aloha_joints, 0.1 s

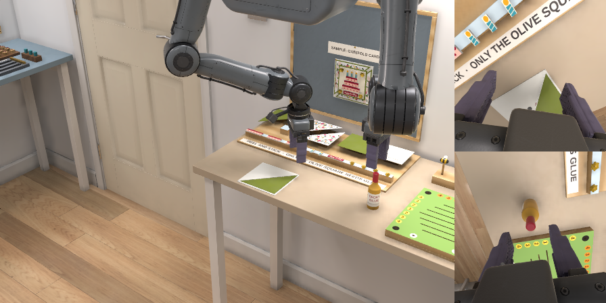R joints -40 19 -19 122 -7 -78 -57, 162 -183 157, 0 0 -100, 100 0 0, 50. L joints -19 17 -39 99 -4 -73 1, 204 99 73, 0 0 -100, -70 -72 0, 88. Torso joints 772. Base. Camera -1146 -764 963, 67 57 -48, 63 -77 -4
[-0.328, 0.301, -0.681, 1.720, -0.066, -1.279, 0.026, 0.94, -0.701, 0.325, -0.334, 2.132, -0.113, -1.366, -0.997, 0.53, 0.772, 0.000, 0.000, 0.000]

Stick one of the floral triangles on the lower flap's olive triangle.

[-0.252, 0.208, -0.562, 1.645, -0.158, -1.319, -0.031, 0.94, -0.701, 0.323, -0.332, 2.131, -0.114, -1.367, -0.998, 0.53, 0.772, 0.000, 0.000, 0.000]
